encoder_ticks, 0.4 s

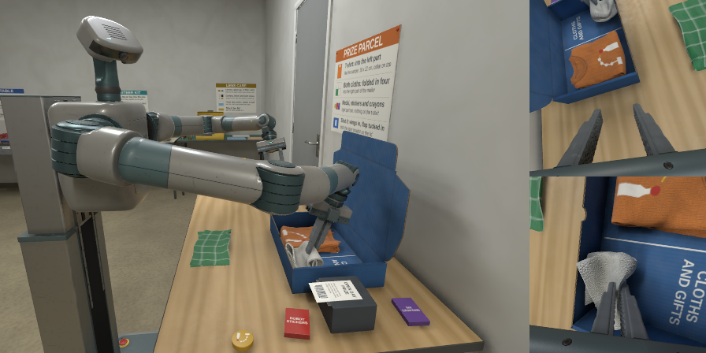R joints 81 18 -90 67 -82 96 -41, 643 -108 842, -33 0 -94, 94 0 -33, 8. L joints 81 66 -77 103 -75 72 -63, 606 324 971, 14 -47 -87, -97 9 -21, 52. Torso joints 678. Base. Camera 386 -908 1302, 13 96 -26, 99 -13 1
2970,2256,1022,2814,1114,3144,1585,8,2973,2794,1169,3216,1195,2867,1327,52,678,0,0,2048

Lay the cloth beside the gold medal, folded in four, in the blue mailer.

2955,2202,1014,2672,1105,3146,1495,5,2973,2794,1169,3216,1195,2867,1327,52,678,0,0,2048
